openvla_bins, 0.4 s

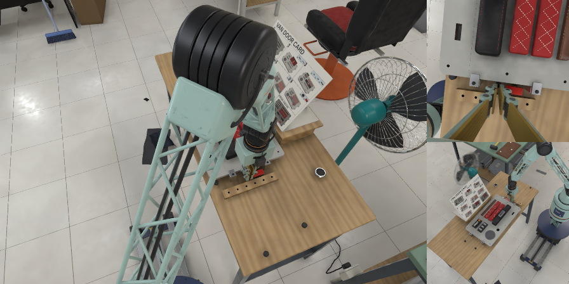R 147 136 1116, 0 57 82, 93 -29 20, 5. Base. Camera 1036, 0 -57 -82

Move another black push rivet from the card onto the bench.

128 125 121 128 128 128 0 128 128 128
